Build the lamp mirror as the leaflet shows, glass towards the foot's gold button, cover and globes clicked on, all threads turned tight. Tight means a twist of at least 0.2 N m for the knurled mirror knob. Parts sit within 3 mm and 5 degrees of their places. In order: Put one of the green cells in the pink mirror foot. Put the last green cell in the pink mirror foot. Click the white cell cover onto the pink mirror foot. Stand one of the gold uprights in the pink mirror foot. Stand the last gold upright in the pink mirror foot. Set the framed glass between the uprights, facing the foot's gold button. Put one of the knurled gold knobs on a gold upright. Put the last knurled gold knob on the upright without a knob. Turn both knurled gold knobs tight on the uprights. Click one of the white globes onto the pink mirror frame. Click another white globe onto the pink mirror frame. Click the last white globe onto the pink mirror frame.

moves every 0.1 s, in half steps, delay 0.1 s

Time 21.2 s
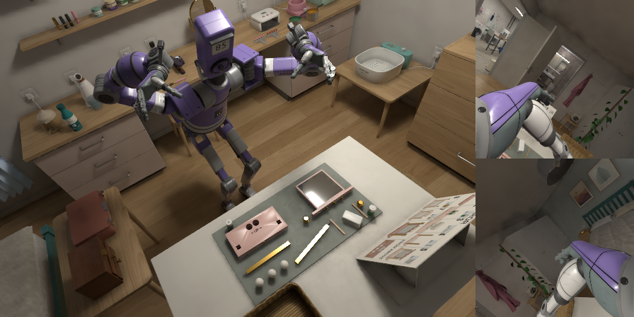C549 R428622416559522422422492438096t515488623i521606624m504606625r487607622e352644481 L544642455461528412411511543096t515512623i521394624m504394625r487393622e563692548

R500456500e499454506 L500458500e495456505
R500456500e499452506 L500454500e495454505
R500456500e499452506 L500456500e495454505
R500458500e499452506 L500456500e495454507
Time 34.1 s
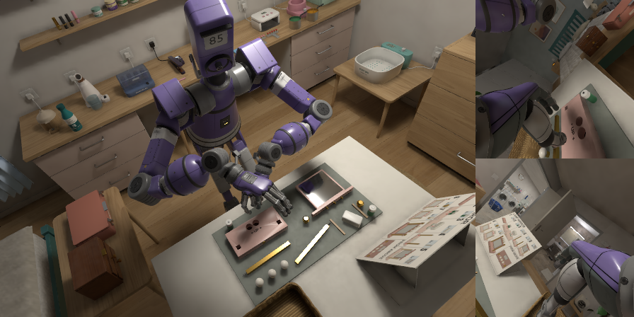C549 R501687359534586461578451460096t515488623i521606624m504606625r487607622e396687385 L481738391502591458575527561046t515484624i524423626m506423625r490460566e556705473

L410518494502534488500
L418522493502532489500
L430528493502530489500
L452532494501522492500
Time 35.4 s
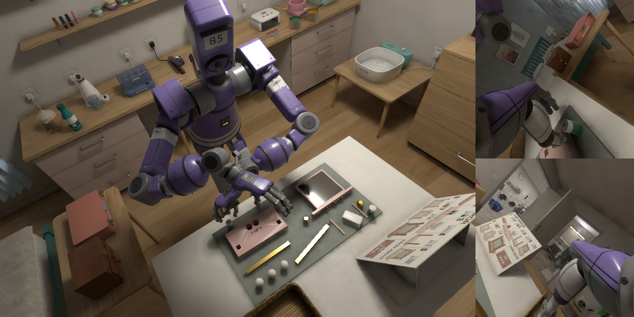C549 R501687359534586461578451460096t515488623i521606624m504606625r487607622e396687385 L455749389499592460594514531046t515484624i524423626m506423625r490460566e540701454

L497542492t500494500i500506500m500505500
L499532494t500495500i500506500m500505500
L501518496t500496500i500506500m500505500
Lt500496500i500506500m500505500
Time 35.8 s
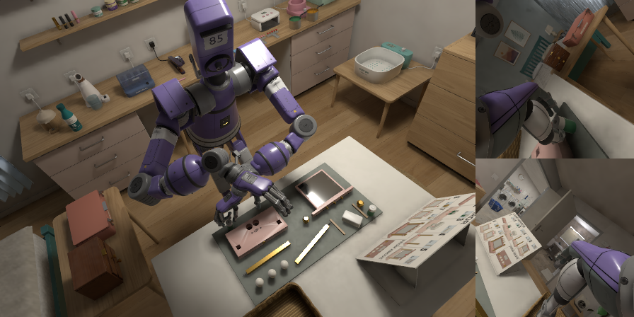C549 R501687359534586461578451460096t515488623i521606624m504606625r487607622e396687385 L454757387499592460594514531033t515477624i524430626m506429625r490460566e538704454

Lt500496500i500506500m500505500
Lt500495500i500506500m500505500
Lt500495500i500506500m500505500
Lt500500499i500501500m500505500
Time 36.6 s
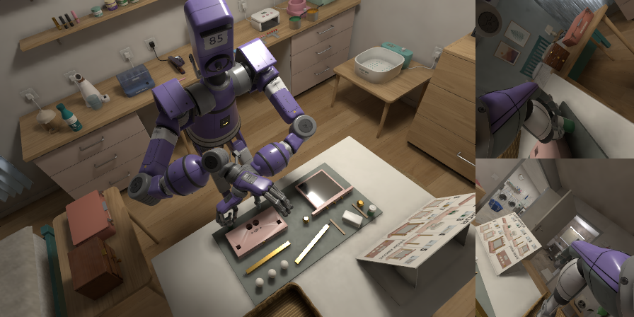C549 R501687359534586461578451460096t515488623i521606624m504606625r487607622e396687385 L454758387499592460594514531019t515472624i524439625m506437625r490460565e538704454

Lr500500497
Lm499510496r500500497
Lr500500497
hold
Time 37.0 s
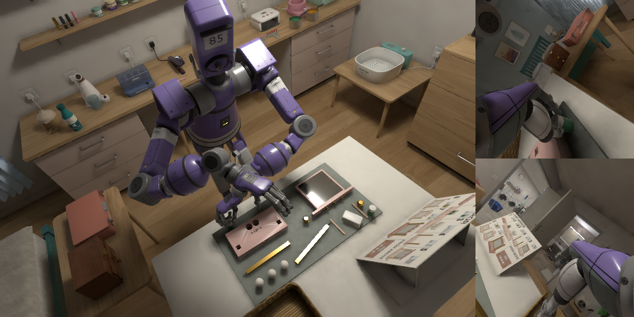C549 R501687359534586461578451460096t515488623i521606624m504606625r487607622e396687385 L454758387499592460594514531018t515471624i524438625m506437625r490460561e538704454

L500496502r500499497
L503476504
L510452509496500501500
L535442515490500500500r500499499
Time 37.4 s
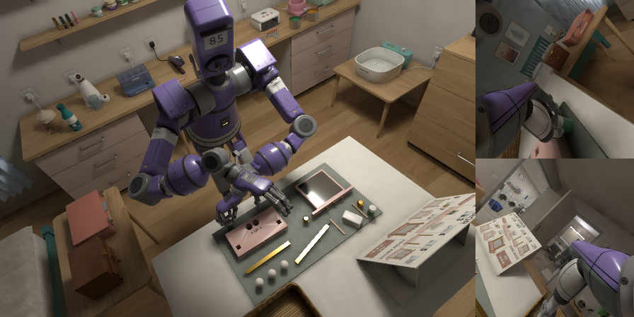C549 R501687359534586461578451460096t515488623i521606624m504606625r487607622e396687385 L455756387499592460594514531018t515471624i524438625m505437625r490459558e539703454

L563444516486502500500
L582460495482504501500
L580480471480504501500r500499499
L560506468484504501500
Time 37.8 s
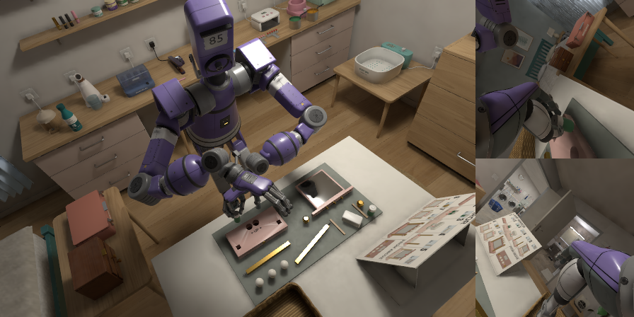C549 R501687359534586461578451460096t515488623i521606624m504606625r487607622e396687385 L466745388498587451594517528018t515471624i524438625m505437625r490458557e550698460

L533522480488502500500
L515518491
L504508499
hold
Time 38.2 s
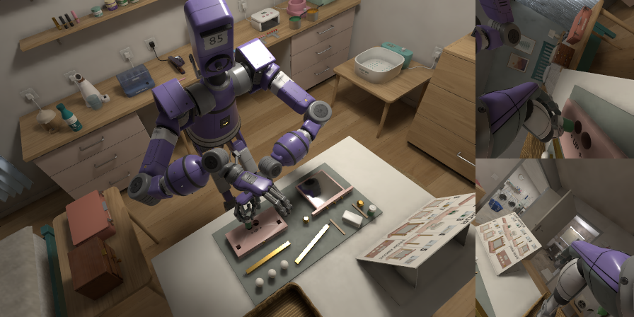C549 R501687359534586461578451460096t515488623i521606624m504606625r487607622e396687385 L475747383497583444595520525018t515471624i524438625m505437625r490457556e554697464

hold
hold
hold
L498504500504502499500e500482488
L498508498508502497500e497476480
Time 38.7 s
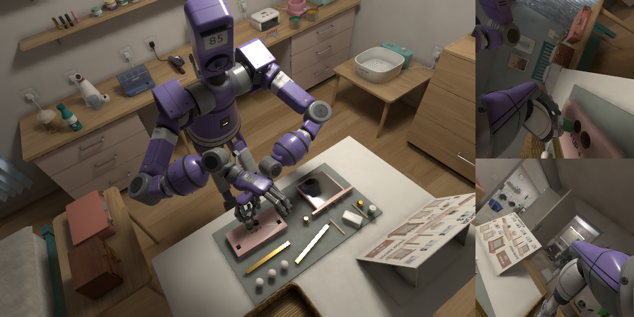C549 R501687359534586461578451460096t515488623i521606624m504606625r487607622e396687385 L475747383497583444595520525018t515471624i524438625m505437625r490457556e554697464

L500510498510502496500e495478481
L500512500510502496500
L500510500
L498508502
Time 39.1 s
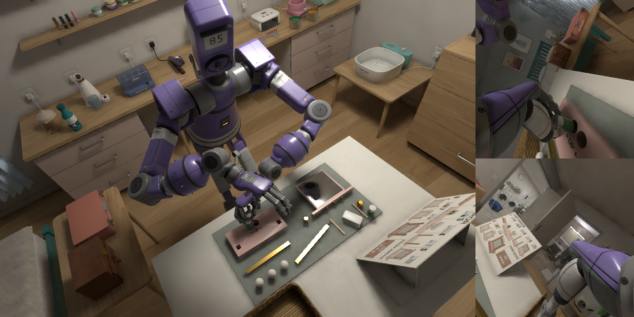C549 R501687359534586461578451460096t515488623i521606624m504606625r487607622e396687385 L475749383498586449596517524018t515471624i524438625m505437625r490457556e553693460

L499504504
L501502506
L501502508
L501502504504500499500
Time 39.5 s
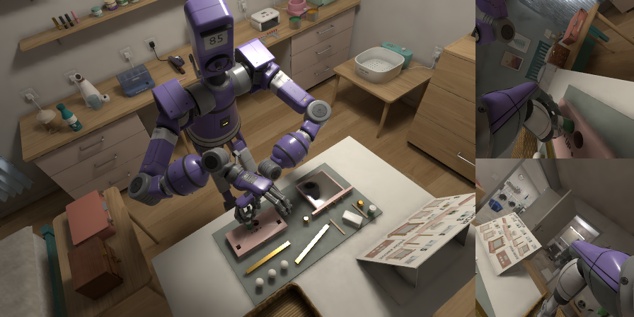C549 R501687359534586461578451460096t515488623i521606624m504606625r487607622e396687385 L475751384499586449596516524018t515471624i524438625m505437625r490457556e553693460

L499502496510500500500
L499504492514500500500
L498506490516500499500
L500506490516500499500
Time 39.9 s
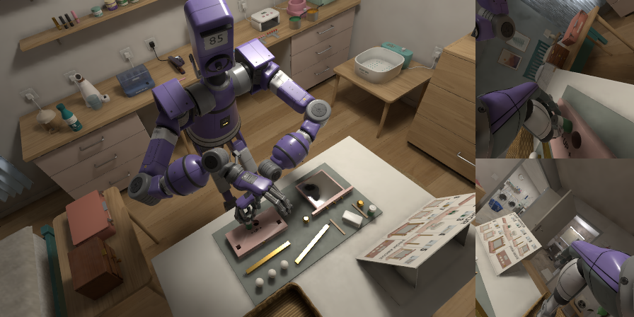C549 R501687359534586461578451460096t515488623i521606624m504606625r487607622e396687385 L475751384499589454596514525018t515471624i524439625m505437625r490457556e552691458

L501508492514500500500
L501510494510500498500
L499510494508500499500
L499510496506500499500
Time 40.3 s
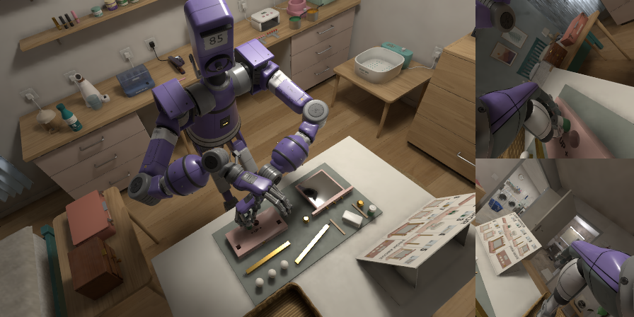C549 R501687359534586461578451460096t515488623i521606624m504606625r487607622e396687385 L475753383499593464596511527018t515471624i524439625m505437625r490457556e549687454

L500510498
L500510500
L500510500
L500508500e497498496
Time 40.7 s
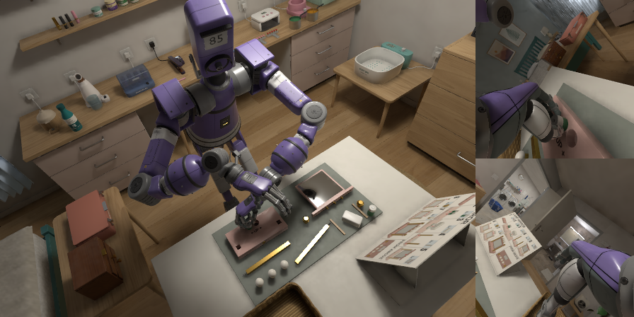C549 R501687359534586461578451460096t515488623i521606624m504606625r487607622e396687385 L475756382500594466596510527018t515471624i524439625m505437625r490457556e548688453

L500506500
hold
hold
L500502500t501481494i498510497m500508497
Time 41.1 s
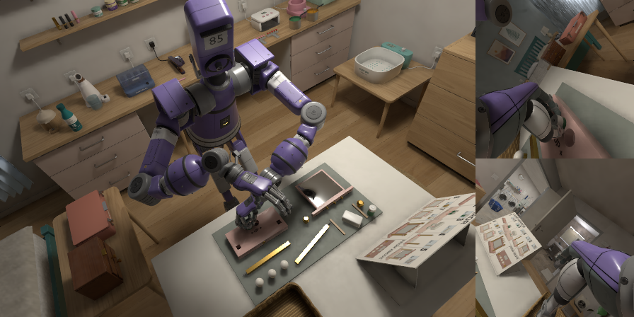C549 R501687359534586461578451460096t515488623i521606624m504606625r487607622e396687385 L475757382500594466596510527018t515471624i524439625m505437625r490457556e547688452

Lt500493498i499504499m500503499
Lt500501500i500499500m500499500
Lt500501500i500499500m500499500
Lt500501500i500498500m500498500
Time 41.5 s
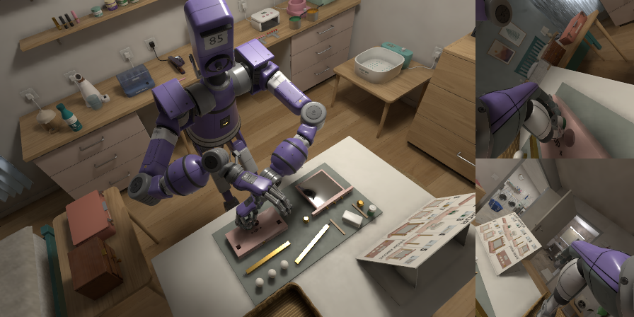C549 R501687359534586461578451460096t515488623i521606624m504606625r487607622e396687385 L475757382500594466596510527021t514472624i524437626m505436625r490457556e547688452

Lt501502500i500498500m500498500
Lt501505500i500494500m500495500r500500501
Li500494500r500501505
Lt500502500m501498500r500503506
Lr500502507
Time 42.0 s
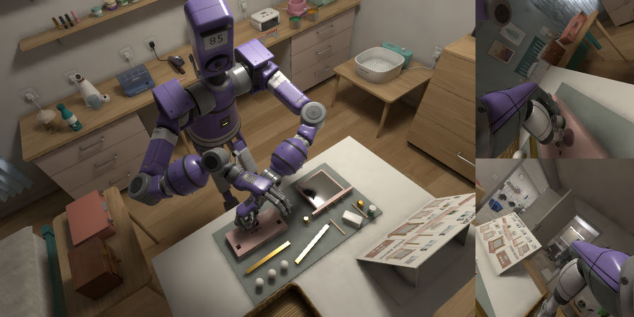C549 R501687359534586461578451460096t515488623i521606624m504606625r487607622e396687385 L475757382500594466596510527030t515477624i524432626m505431625r490457558e547688452

Lt500499500m501500500r500501505
hold
Lr500500502
hold
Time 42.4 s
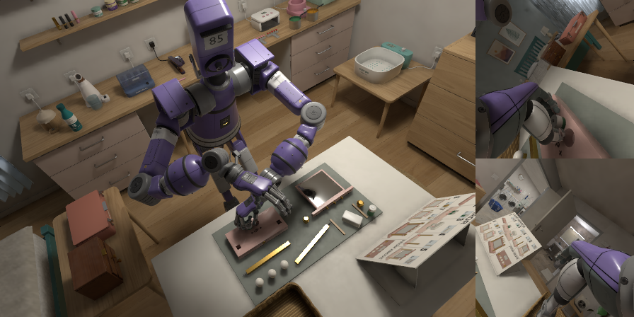C549 R501687359534586461578451460096t515488623i521606624m504606625r487607622e396687385 L475757382500594466596510527031t515476624i524430626m506430625r490460566e547688452

hold
L503478504t500505500i500495500m500495500
L509456507500498500500t500507500i500493500m500492500
L538452508500494500500
L566464509498490498500
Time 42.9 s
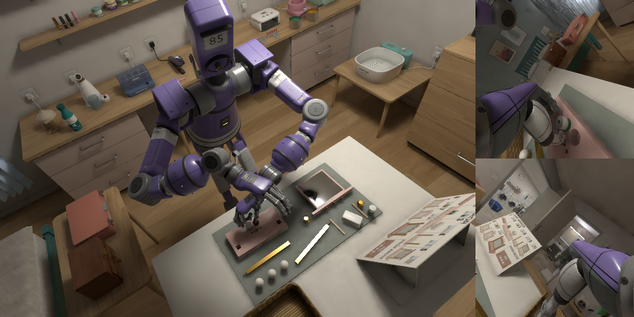C549 R501687359534586461578451460096t515488623i521606624m504606625r487607622e396687385 L476751383500594466595510528042t515481624i524425626m507424625r490460566e549686453

L591476509496488499500
L601484508495488497500e549478551
L603492508497488496500e545480551
L605496507497486496500e541486554
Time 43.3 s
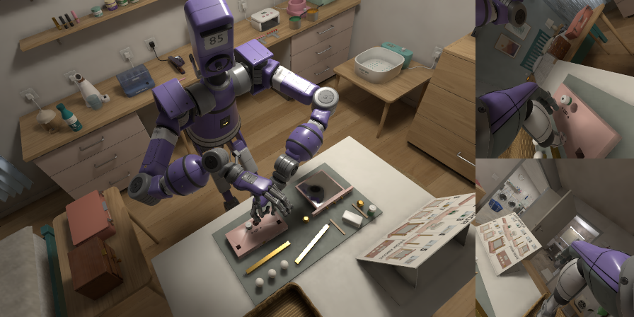C549 R501687359534586461578451460096t515488623i521606624m504606625r487607622e396687385 L496746385505593463593509536045t515483624i524423626m507423625r490460566e559681462

L603500509498486498500e535494553
L605500507497486496500
L607502509499486496500
L605502509499486496500
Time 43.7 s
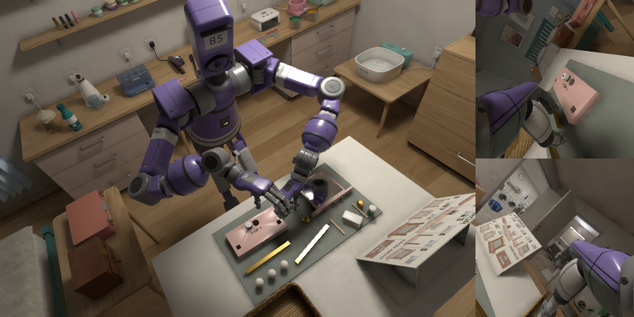C549 R501687359534586461578451460096t515488623i521606624m504606625r487607622e396687385 L518746386511592462589508545045t515483624i524423626m507423625r490460566e567679474

L607500509499486496500
L605500509499486496500e517498540
L603502509499486496500e514498534
L603500508499486496500e509500531
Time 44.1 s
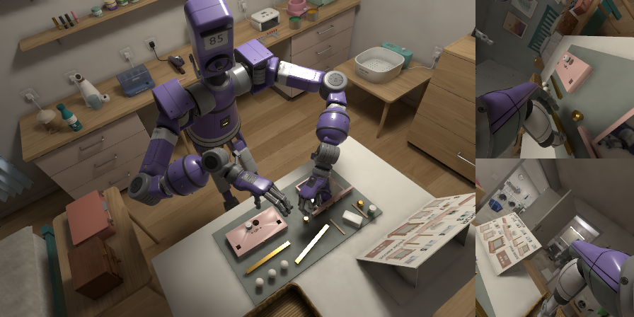C549 R501687359534586461578451460096t515488623i521606624m504606625r487607622e396687385 L541746389517592463584506554045t515483624i524423626m507423625r490460566e572680484

L603498508499486496500
L607496507501486496500
L607500509501484496500
L606496505501484496500
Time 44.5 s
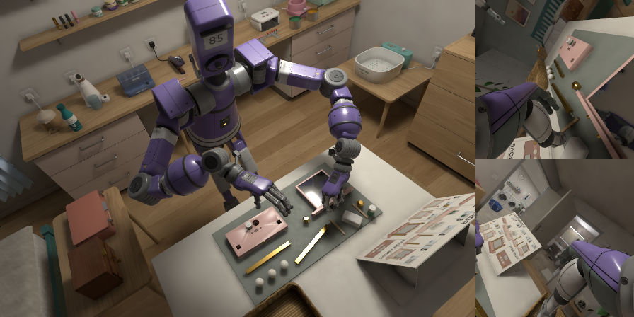C549 R501687359534586461578451460096t515488623i521606624m504606625r487607622e396687385 L564746390523591465578504562045t515483624i524423626m507423625r490460566e573680490

L604498505501484496500e500500498
L604498503503484495500e498498488
L593502501504486497500e495504481
L579510497502488498500e490510475
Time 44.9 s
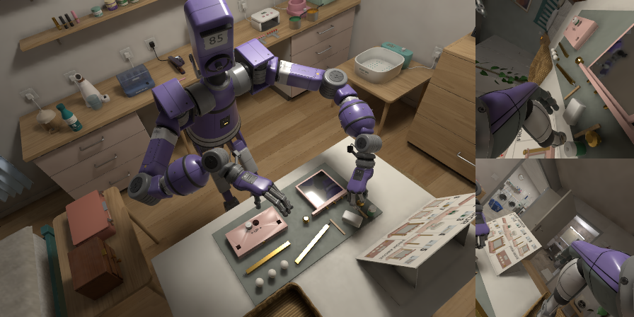C549 R501687359534586461578451460096t515488623i521606624m504606625r487607622e396687385 L586745391529591470571501571045t515483624i524423626m507423625r490460566e573681490

L554522495502490498500
L526528496
L508522499
L502508498
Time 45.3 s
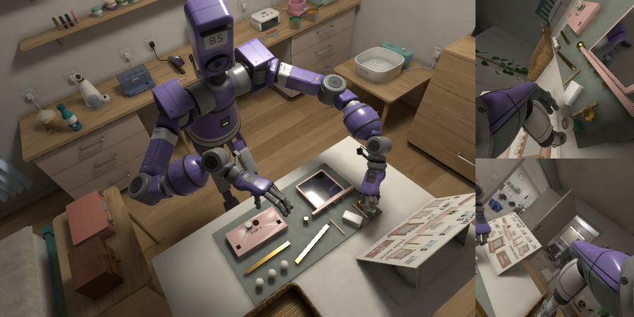C549 R501687359534586461578451460096t515488623i521606624m504606625r487607622e396687385 L596750391531591473567500574045t515483624i524423626m507423625r490460566e571684484

hold
L500500500
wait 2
L502520498500500498500t500494500i500506500m500505500
L503540495
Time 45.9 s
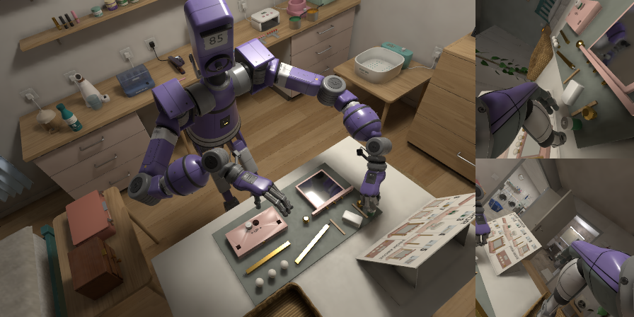C549 R501687359534586461578451460096t515488623i521606624m504606625r487607622e396687385 L596750391531591472567500575045t515483624i524423626m507423625r490460566e570685484

L503544495i500506500m500505500
L503532495t500496500i500506500m500505500
L502518498t500497500i500506500m500505500
Lt500496500i500506500m500505500
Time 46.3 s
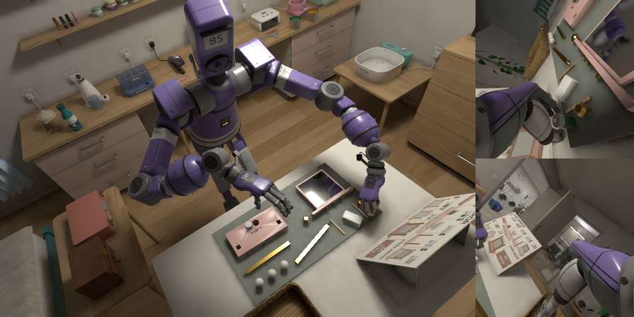C549 R501687359534586461578451460096t515488623i521606624m504606625r487607622e396687385 L597758390531591472567500575032t515477624i524431626m506429625r490460566e567690480

Lt500496500i500506500m500505500
Lt499496500i500507500m500505500
Lt500501500i500502499m500505500
Lm500505500
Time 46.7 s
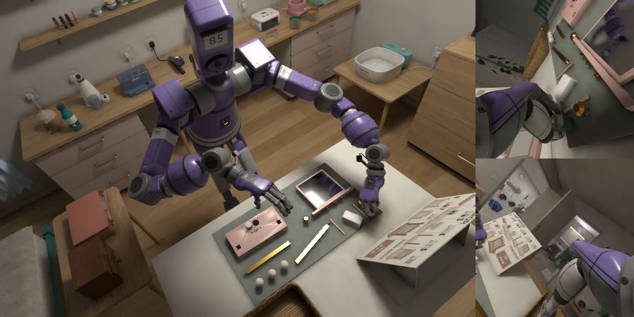C549 R501687359534586461578451460096t515488623i521606624m504606625r487607622e396687385 L597759390532591472567500575023t515474625i524437626m506436625r490460566e567690480

Li499500499m500505500
Lt500499500m500505500
L500500500498500500500t500493499i499502500m500502499
Lt501484496i499506498m499504497r500500498
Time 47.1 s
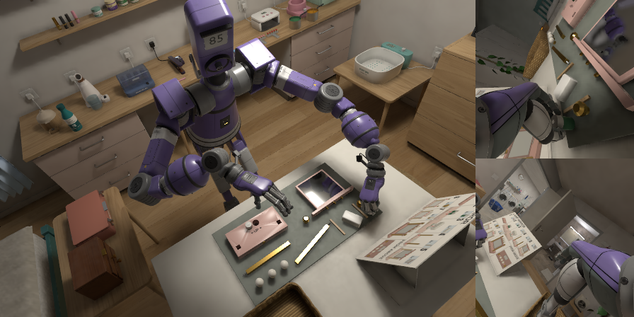C549 R501687359534586461578451460096t515488623i521606624m504606625r487607622e396687385 L597759390532591472567499575022t515476625i524437625m507440626r490460566e567690480

Lt502477493i499510497m499508495r500500497
Li499511496m499509495r500500497
Lt501485496i499509497m500507497r500500497
Li498509497r500500497
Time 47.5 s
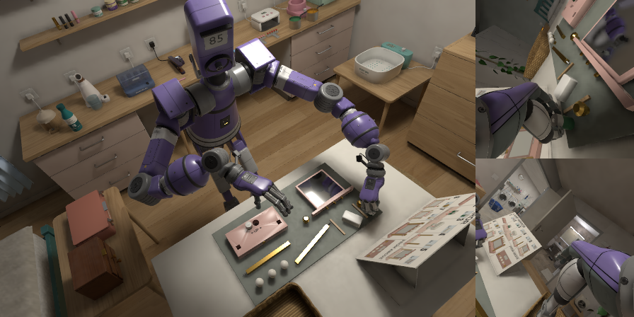C549 R501687359534586461578451460096t515488623i521606624m504606625r487607622e396687385 L597758390531591472567500575017t515472624i524438625m506441624r490460563e567690480

L500496500r500500497
L496476501500504500500r500499497
L488454500500510498500
L464442500500520498500r500499497
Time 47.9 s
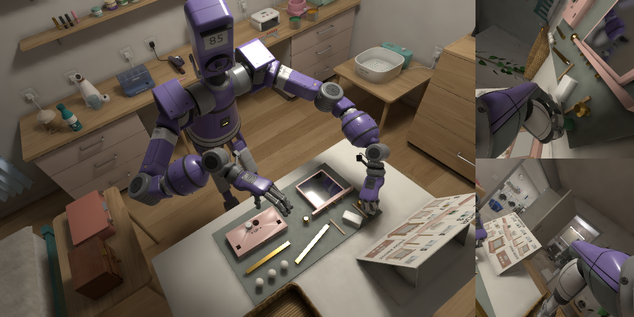C549 R501687359534586461578451460096t515488623i521606624m504606625r487607622e396687385 L597757390531591471568500574018t515472624i524438625m506441625r490459559e568689481

L439444498497532496500t502483495i498510497e518468521
L423454498497536496500t502481494i498511496m500508496r500499498
L415462500498538498500t502479493i498512496m500509496
L413472498498538498500t502478493i498513496r500499499
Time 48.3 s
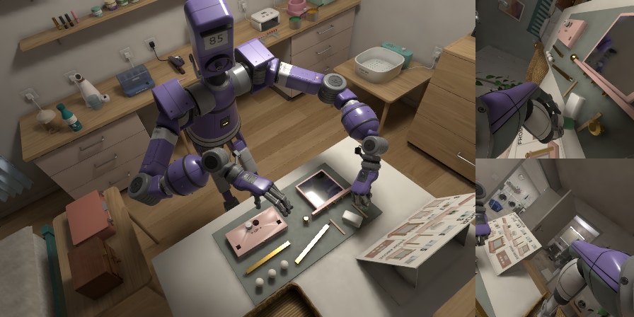C549 R501687359534586461578451460096t515488623i521606624m504606625r487607622e396687385 L585745389527589464581499559018t515472624i524438625m506441625r490458556e572683486

L409476499496540499500
L409484499496540499500e499496494
L409490499496540499500e496496488
L411492498496538501500
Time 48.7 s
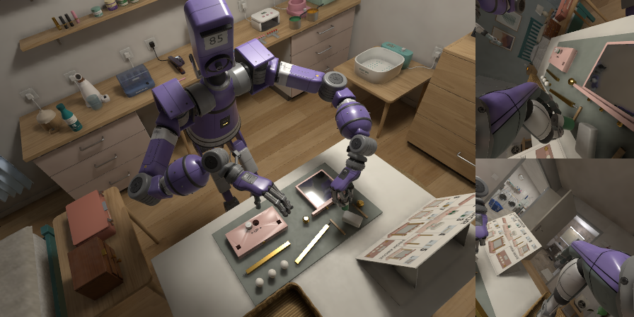C549 R501687359534586461578451460096t515488623i521606624m504606625r487607622e396687385 L566740389517588455594498533017t515472624i524438625m507441625r490457555e572682487

L413496498498538500500
L411498498498538498500
L411500498496538499500
L413502500496538501500e487508468
